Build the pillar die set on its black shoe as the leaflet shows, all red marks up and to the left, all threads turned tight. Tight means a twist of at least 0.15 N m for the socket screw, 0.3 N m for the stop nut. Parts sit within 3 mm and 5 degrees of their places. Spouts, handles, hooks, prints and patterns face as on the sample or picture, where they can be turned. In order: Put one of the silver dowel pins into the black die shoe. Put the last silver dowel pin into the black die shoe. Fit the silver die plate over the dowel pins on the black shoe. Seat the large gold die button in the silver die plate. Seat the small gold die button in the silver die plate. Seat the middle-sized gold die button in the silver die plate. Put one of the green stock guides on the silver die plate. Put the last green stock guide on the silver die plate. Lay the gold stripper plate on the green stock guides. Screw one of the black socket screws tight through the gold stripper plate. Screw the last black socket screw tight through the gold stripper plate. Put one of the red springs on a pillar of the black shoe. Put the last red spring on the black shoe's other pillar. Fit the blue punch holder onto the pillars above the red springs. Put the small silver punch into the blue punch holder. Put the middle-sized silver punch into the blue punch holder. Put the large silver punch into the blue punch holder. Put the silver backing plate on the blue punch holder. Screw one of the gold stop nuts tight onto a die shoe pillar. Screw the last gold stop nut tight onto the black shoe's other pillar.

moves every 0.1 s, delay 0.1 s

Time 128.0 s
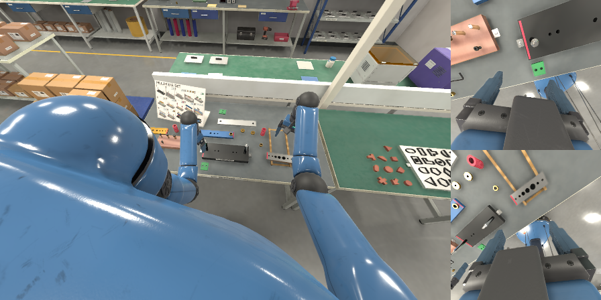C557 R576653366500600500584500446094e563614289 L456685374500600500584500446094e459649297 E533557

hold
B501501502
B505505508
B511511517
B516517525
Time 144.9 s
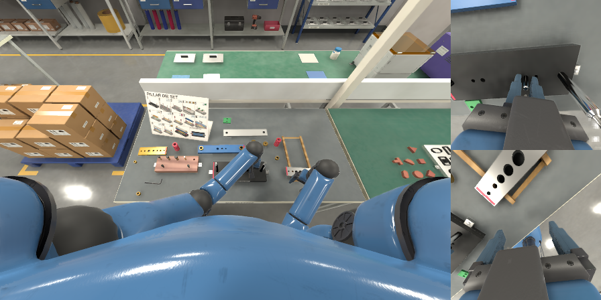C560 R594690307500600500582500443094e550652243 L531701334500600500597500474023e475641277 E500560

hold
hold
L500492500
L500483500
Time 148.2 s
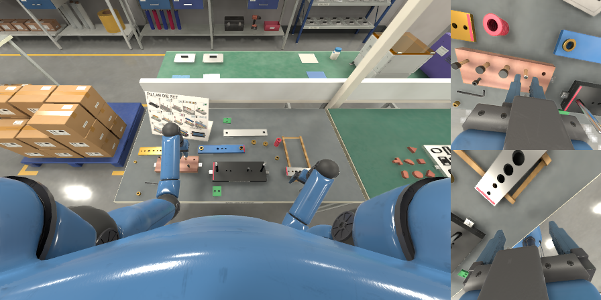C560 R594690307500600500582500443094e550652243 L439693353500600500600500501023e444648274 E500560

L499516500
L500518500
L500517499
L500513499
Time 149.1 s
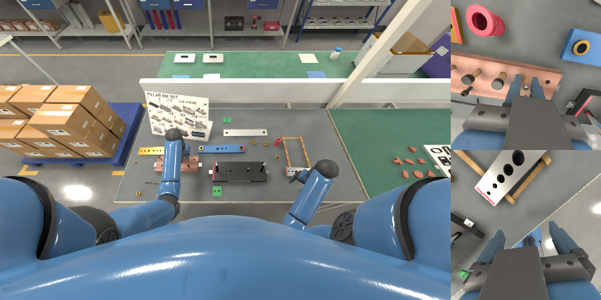C560 R594690307500600500582500443094e550652243 L438702353500600500600500501023e444648273 E500560

hold
hold
hold
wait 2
L500493500
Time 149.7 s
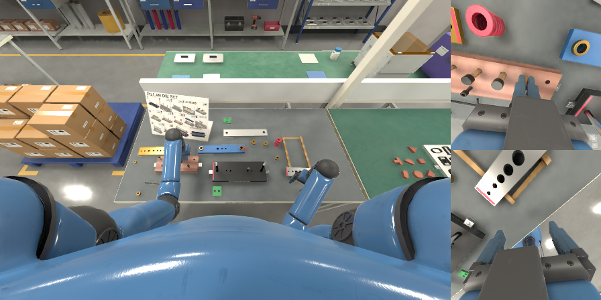C560 R594690307500600500582500443094e550652243 L438702353500600500600500501008e444648273 E500560

L500485500
L501478500500501500500
L504474500
L513476499500502500500
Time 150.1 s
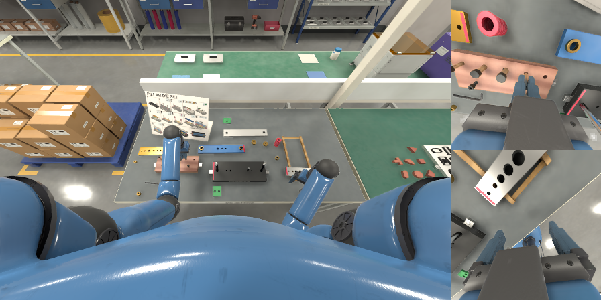C560 R594690307500600500582500443094e550652243 L439695353500600500600500500008e444648273 E500560

L523481499500503500500
L536486499500504500500
L546491498499505500500
L552495498500505500500
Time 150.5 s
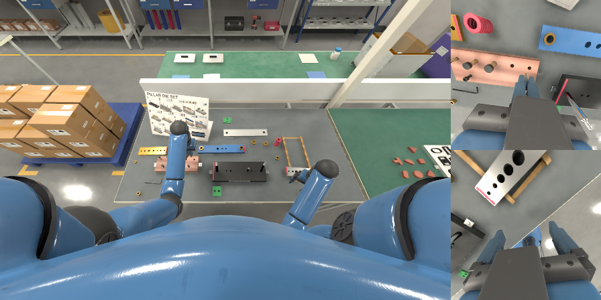C560 R594690307500600500582500443094e550652243 L451687352500600500600500495008e446648274 E500560

L555498498500505499500
L556500496500506499500
L555501494500506499500
L553501490500505499500
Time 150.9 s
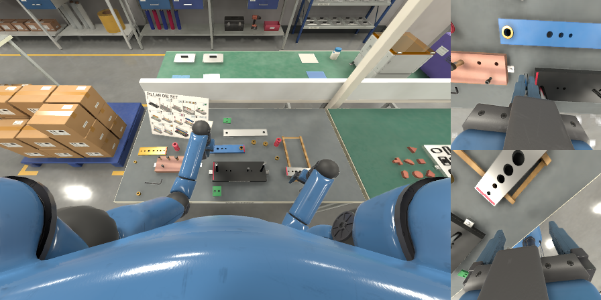C560 R594690307500600500582500443094e550652243 L476687351500600500599500486008e453647276 E500560

L550501487500505499500
L540502482500504500500
L530503478500504500500
L522506475500504499500
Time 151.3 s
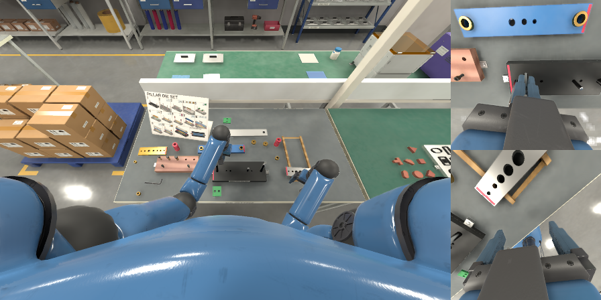C560 R594690307500600500582500443094e550652243 L497688343499600500598501478008e460646274 E500560

L516510475500503499500
L510512482500502500500
L505512492499502500500
L501508498
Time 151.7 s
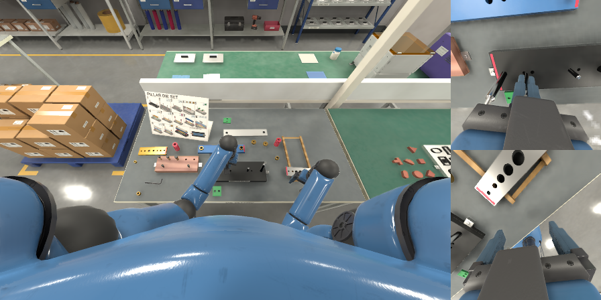C560 R594690307500600500582500443094e550652244 L502692336500600500597500475008e460648270 E500560

hold
hold
hold
hold
